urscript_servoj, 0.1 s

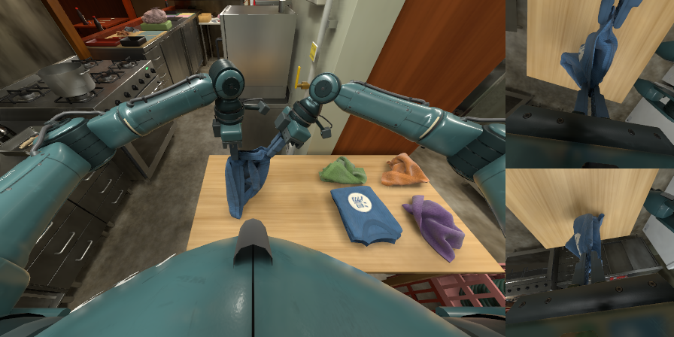R joints 79 37 -78 94 103 -72 -43, 477 -54 1072, -7 52 -85, -99 -11 1, 6. L joints 78 20 -72 92 78 -104 165, 467 54 1069, 1 0 -100, -99 -10 -1, 8. Torso joints 491. Base. Head 0 49. Camera 108 0 1416, 66 0 -75, 0 -100 0
servoj([1.3836, 0.6397, -1.3654, 1.6337, 1.8051, -1.2606, -0.7441]) # right
rq_move(240) # right
servoj([1.3593, 0.3551, -1.2574, 1.6114, 1.3695, -1.8147, 2.8743]) # left
rq_move(238) # left
set_torso([0.491])
set_base([0.000, 0.000, 0.0000])
set_head([0.0013, 0.8511])

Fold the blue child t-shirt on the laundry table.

servoj([1.3839, 0.6605, -1.3739, 1.6993, 1.7545, -1.2106, -0.6174]) # right
rq_move(237) # right
servoj([1.3654, 0.3646, -1.2567, 1.6003, 1.3746, -1.8135, 2.7782]) # left
rq_move(245) # left
set_head([0.0024, 0.8509])
